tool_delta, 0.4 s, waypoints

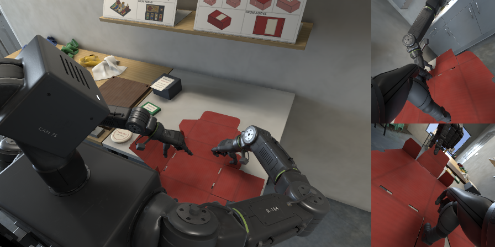R 88 788 614, -6 100 3, -85 -7 52, 30, tips 13 9 93, 13 68 91, 5 37 62, -8 34 56, -18 33 50. L -80 708 588, 14 99 0, -99 14 7, 59, tips 13 11 103, 13 -85 105, 5 -36 62, -8 -34 56, -18 -33 50. Base. Camera 817, -5 69 73, 100 8 0

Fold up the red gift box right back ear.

R461452509496500492497t500502497i500500501m500500500r500500500l500500500 L487477567485502516500t500500500i500496498m499500500r500500500l500500500 B500500500
